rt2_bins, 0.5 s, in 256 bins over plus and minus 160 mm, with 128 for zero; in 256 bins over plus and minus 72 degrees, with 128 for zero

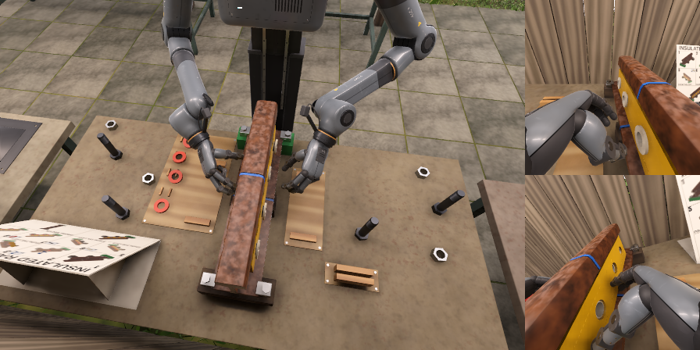R 441 -47 112, -2 87 -50, 99 -3 -10, 95, tips 17 -10 123, 28 100 125, 6 104 125, -13 40 66. L 444 100 130, 12 -62 -77, -98 -19 -1, 44, tips 18 -15 123, 26 -77 125, 6 -75 124, -13 -40 67. Base. Camera 840 88 795, -51 -8 -86, -15 99 0

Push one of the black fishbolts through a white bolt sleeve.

0 128 128 128 128 128 128 42 128 128 128 128 128 128 128 128 128 128 128 128 179 205 147 134 131 148 145 128 127 128 128 128 128 128 128 128 128 128 128 128 128 128
